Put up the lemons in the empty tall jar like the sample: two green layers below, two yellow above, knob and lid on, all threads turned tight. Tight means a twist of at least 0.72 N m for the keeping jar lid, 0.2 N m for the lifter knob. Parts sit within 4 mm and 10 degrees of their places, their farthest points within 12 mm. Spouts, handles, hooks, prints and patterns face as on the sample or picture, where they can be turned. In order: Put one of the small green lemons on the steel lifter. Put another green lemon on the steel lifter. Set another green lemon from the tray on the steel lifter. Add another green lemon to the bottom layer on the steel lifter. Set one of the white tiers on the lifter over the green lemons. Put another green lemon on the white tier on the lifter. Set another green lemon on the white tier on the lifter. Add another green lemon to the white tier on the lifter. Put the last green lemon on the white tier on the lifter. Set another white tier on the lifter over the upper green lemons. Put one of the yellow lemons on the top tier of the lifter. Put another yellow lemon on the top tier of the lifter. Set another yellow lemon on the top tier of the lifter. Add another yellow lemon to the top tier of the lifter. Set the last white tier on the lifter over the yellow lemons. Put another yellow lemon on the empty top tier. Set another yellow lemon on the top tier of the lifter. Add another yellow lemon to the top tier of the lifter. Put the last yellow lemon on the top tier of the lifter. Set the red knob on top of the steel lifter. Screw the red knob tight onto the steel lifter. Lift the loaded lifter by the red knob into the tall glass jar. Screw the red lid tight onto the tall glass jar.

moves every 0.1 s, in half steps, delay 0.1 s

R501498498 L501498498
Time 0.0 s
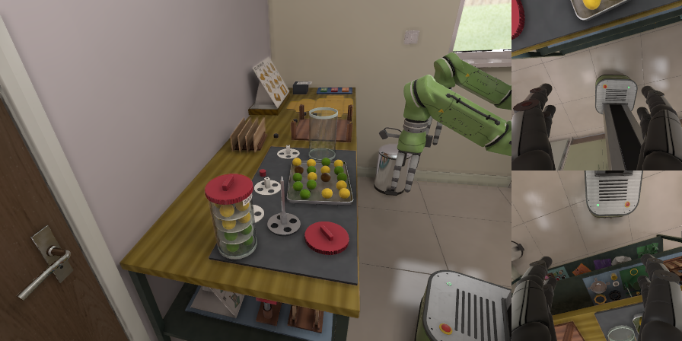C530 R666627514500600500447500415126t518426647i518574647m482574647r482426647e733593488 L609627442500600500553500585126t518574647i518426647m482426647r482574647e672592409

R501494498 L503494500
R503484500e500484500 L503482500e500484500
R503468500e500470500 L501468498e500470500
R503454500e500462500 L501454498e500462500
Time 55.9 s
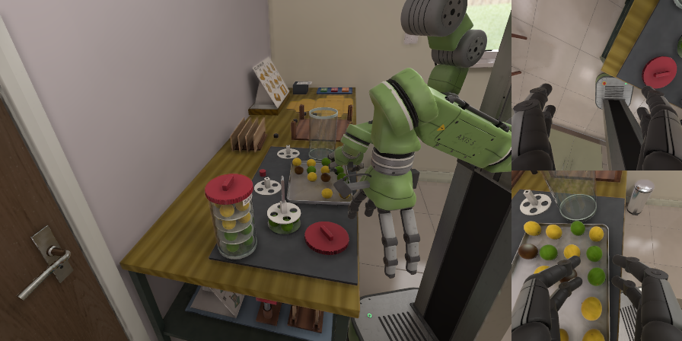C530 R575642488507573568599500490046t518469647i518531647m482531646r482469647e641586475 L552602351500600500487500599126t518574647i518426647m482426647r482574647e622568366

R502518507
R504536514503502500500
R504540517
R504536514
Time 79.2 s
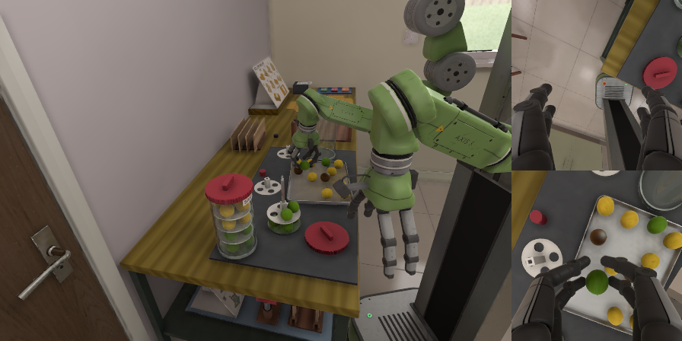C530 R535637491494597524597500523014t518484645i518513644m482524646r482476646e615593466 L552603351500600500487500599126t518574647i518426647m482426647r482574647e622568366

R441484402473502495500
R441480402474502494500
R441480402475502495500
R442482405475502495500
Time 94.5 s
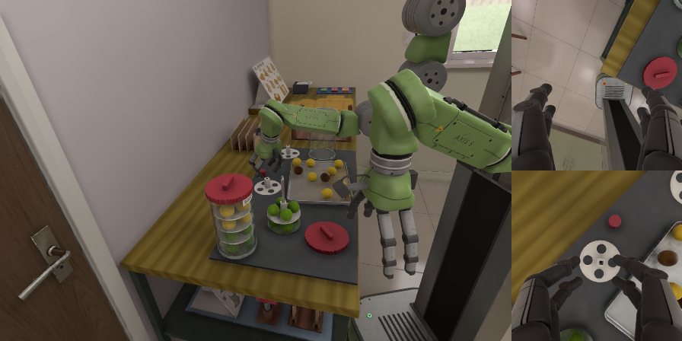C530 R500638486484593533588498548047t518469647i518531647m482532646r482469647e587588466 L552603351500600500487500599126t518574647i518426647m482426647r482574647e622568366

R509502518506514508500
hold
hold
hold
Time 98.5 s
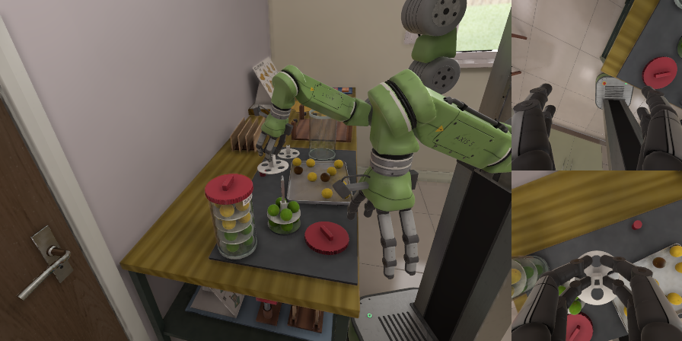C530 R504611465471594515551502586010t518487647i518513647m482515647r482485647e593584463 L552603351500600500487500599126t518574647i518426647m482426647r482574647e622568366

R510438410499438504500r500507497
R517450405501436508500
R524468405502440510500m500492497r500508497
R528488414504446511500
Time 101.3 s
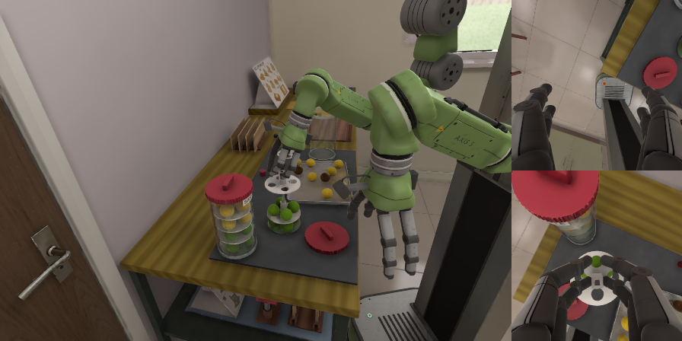C530 R510611432459591495485498599010t518487647i518513647m482515647r482486647e601585460 L552603351500600500487500599126t518574647i518426647m482426647r482574647e622568366

R504548501m500486495
R502552501498498499500
R502550501m500486494
R504538501
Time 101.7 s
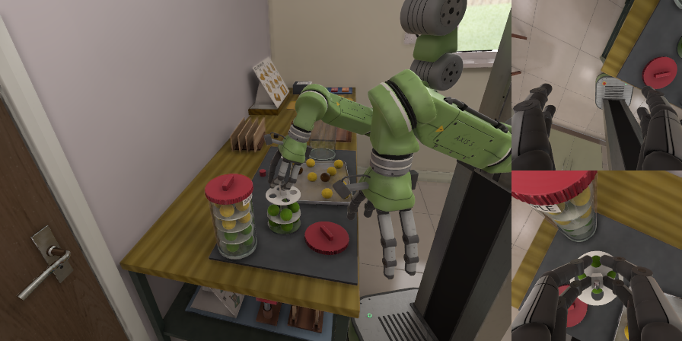C530 R510622432460591494483499599010t518487647i518513647m482514647r482486647e604588461 L552603351500600500487500599126t518574647i518426647m482426647r482574647e622568366

R504526501m500486494
R503514500
R503504500m500486494r500514494
hold
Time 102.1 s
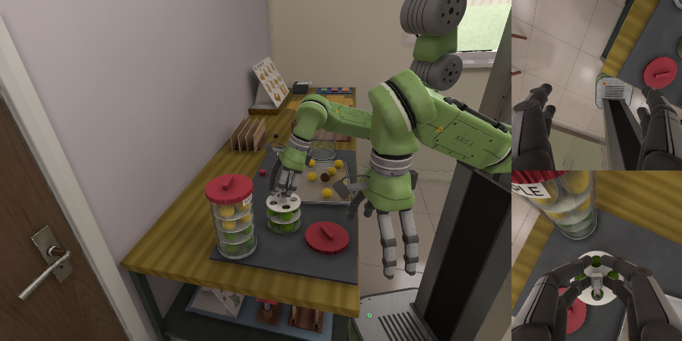C530 R510627432460591494483499599010t518487647i518513647m482514647r482486647e605590461 L552603351500600500487500599126t518574647i518426647m482426647r482574647e622568366

hold
Rt500497500i500503500m500488494r500511495
Rt500492500i500509500m500494494r500505495
Rt500489500i500512500m500499495r500500496
Rm500501496r500498496
Rm500503498r500497498
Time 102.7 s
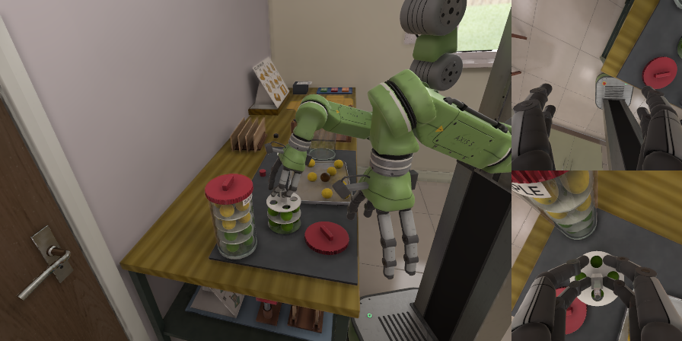C530 R510627432459591494483499599024t518480647i518519647m482515645r482485645e605590461 L552603351500600500487500599126t518574647i518426647m482426647r482574647e622568366

Rm500504500r500495500
Rm500505501r500494502
R502500501m500507503r500493503
Rm500506503r500495503
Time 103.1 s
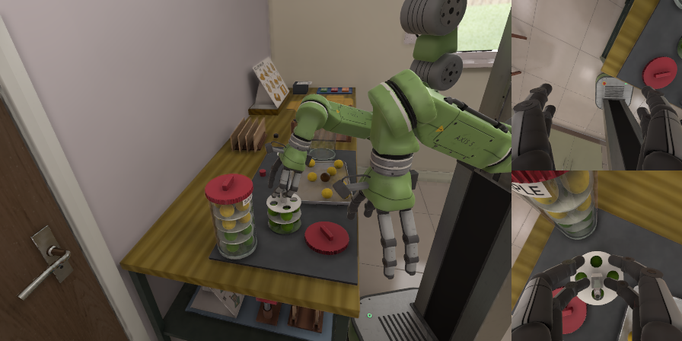C530 R510627432459591494483499599034t518475647i518525647m482519643r482480644e605590461 L552603351500600500487500599126t518574647i518426647m482426647r482574647e622568366

hold
hold
R512478502t500494500i500506500m500506501r500494500
R520458504m500507501r500494500
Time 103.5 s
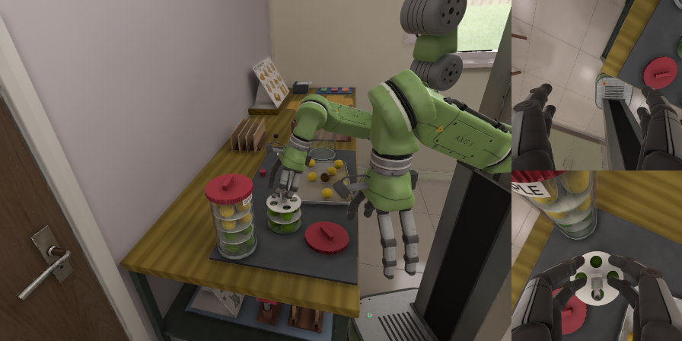C530 R510627432460591494483499599034t518475647i518525647m482524646r482475646e605590461 L552603351500600500487500599126t518574647i518426647m482426647r482574647e622568366

R525446505r500494500
R529440506498504499500t500498500m500503500
R538442516491514495500
R548456530485524490500
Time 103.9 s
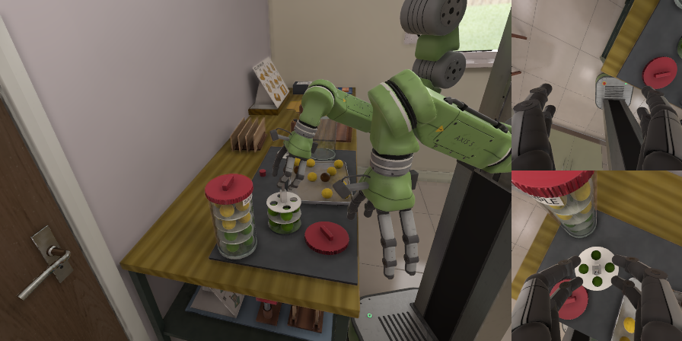C530 R515616432459591494484499599046t518469647i518531647m482531647r482469647e607588462 L552603351500600500487500599126t518574647i518426647m482426647r482574647e622568366

R560490550478538479500
R567524569475552471500
R568550580476560467500
R567566582481562463500
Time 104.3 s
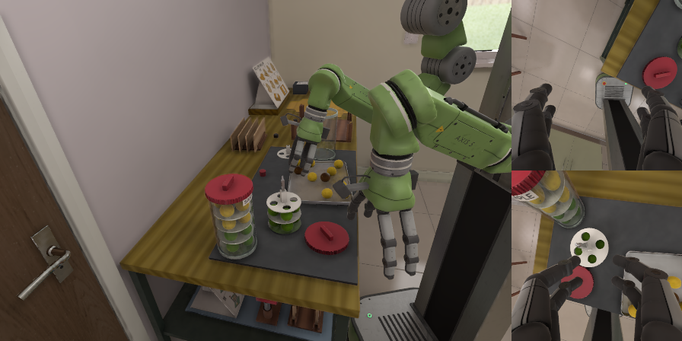C530 R527613442469595489512515598046t518469647i518531647m482531647r482469646e615587465 L552603351500600500487500599126t518574647i518426647m482426647r482574647e622568366

R564576579490562465500
R565582575497562466500
R564580567506562471500
R560578556512556476500
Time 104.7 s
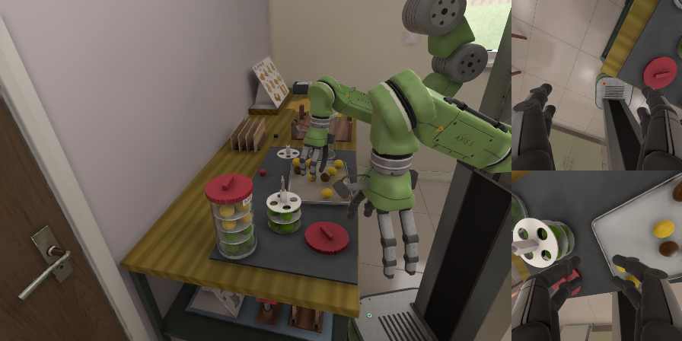C530 R542629460489599489559515579046t518469647i518531647m482531647r482469646e623588466 L552603351500600500487500599126t518574647i518426647m482426647r482574647e622568366

R546566536513542485500
R529548519512526492500
R513524506
R504508501
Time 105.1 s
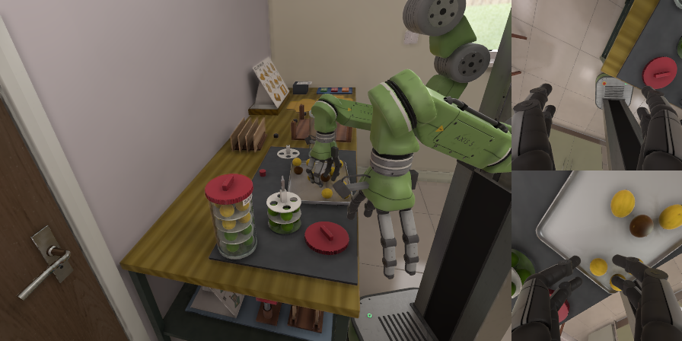C530 R552643468499600499582501557046t518469647i518531647m482531647r482469646e629591465 L552603351500600500487500599126t518574647i518426647m482426647r482574647e622568366

R502500501500500500500
hold
R502502501
R500518500
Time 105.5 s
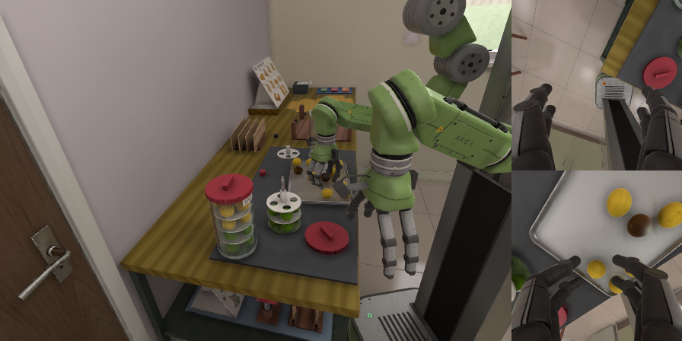C530 R552644469500600500583500556046t518469647i518531647m482531647r482469646e629591465 L552603351500600500487500599126t518574647i518426647m482426647r482574647e622568366

R500534500
R500542500
R500538500500502500500
R503524500
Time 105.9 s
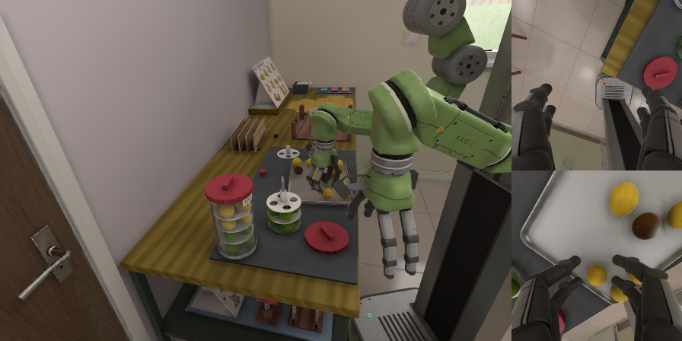C530 R552651469500600500583500556046t518469647i518531647m482531647r482469646e629593465 L552603351500600500487500599126t518574647i518426647m482426647r482574647e622568366

hold
hold
hold
R502500501t500505500i500494500m500495500r500505500
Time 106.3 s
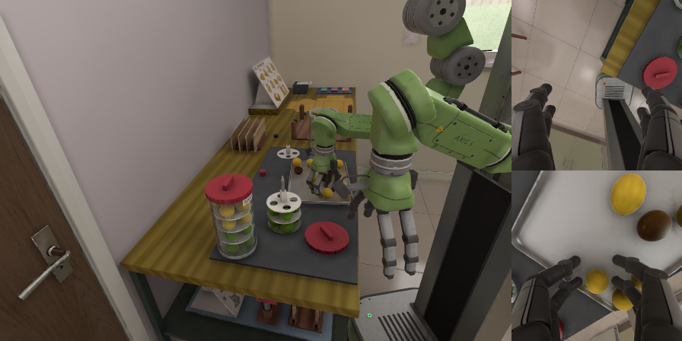C530 R552654469500600500583500555046t518469647i518531647m482531647r482469646e629593465 L552603351500600500487500599126t518574647i518426647m482426647r482574647e622568366

Ri500490500r500510500
Rt500505500i500495500m500495500r500510500
Rt500505500i500495500m500495500r500505500
Rt500505500i500497500m500499500r500499500
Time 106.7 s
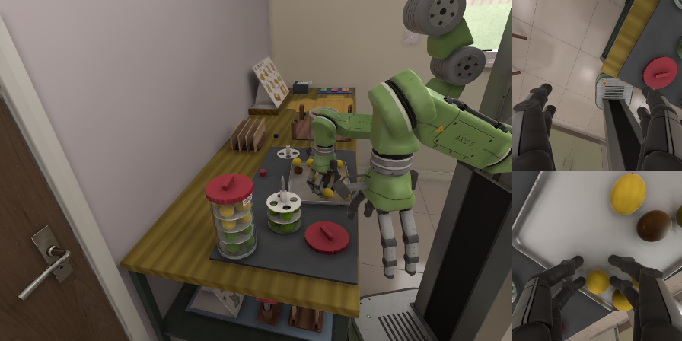C530 R552654469500600500583500555034t518474647i518524647m482527647r482476647e629593465 L552603351500600500487500599126t518574647i518426647m482426647r482574647e622568366

R503500500t500503499i500494499m500494499r500505499
Rt500505498i500490497m500489497r500511497
hold
hold
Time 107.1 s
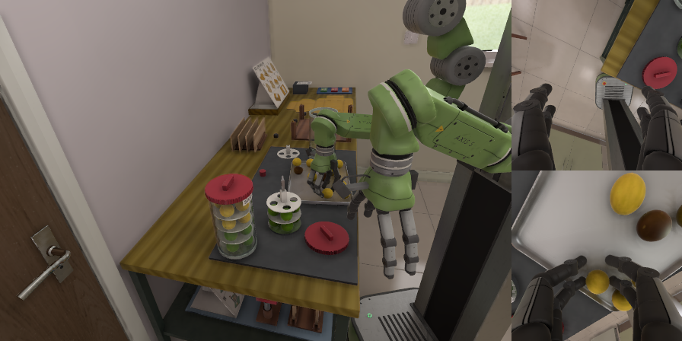C530 R552654469500600500583500555024t518479646i518519646m482526647r482476647e629593465 L552603351500600500487500599126t518574647i518426647m482426647r482574647e622568366

Rm500490497
R500496500
R500488500
R503472500
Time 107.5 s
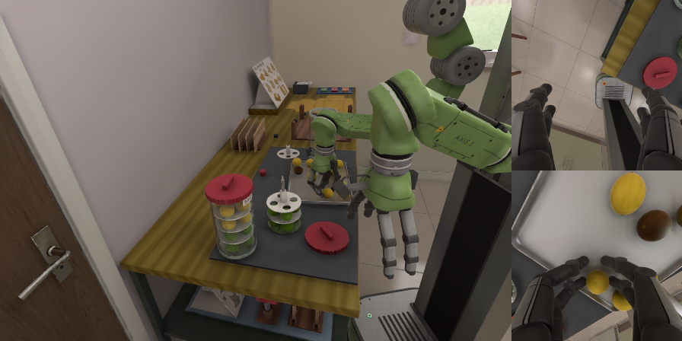C530 R552654469500600500583500555016t518482645i518513644m482525646r482476647e629593465 L552603351500600500487500599126t518574647i518426647m482426647r482574647e622568366

R503456500
R497444497
R488440495499504502500
R463444482495512503500
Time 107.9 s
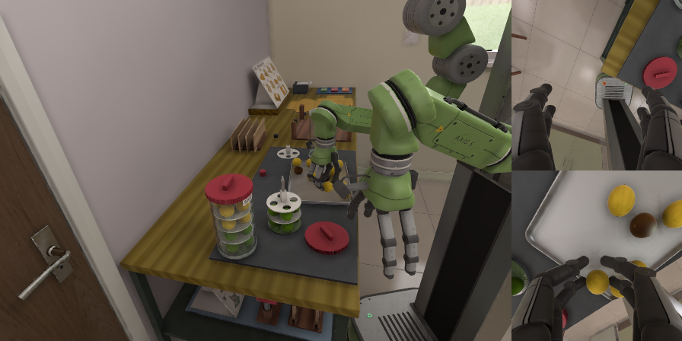C530 R552645468500600500583500555016t518482645i518513644m482525646r482476647e628591465 L552603351500600500487500599126t518574647i518426647m482426647r482574647e622568366

R436450468493520505500
R415452458492524506500
R403452453488526508500
R403448453486528507500
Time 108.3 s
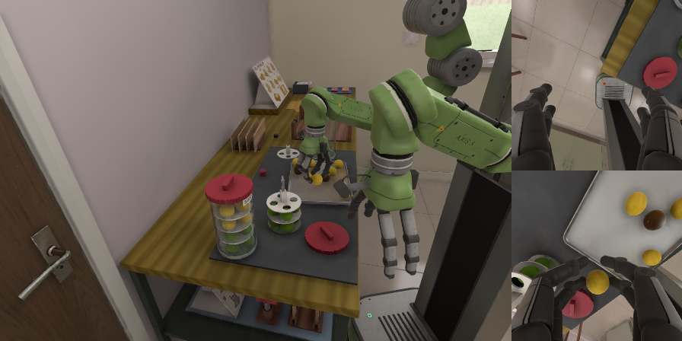C530 R539634462496600496590506544016t518482645i518513644m482525646r482476647e616590466 L552603351500600500487500599126t518574647i518426647m482426647r482574647e622568366

R408446454486528507500
R420450459489524507500
R434462466491520505500
R457484477493514505500
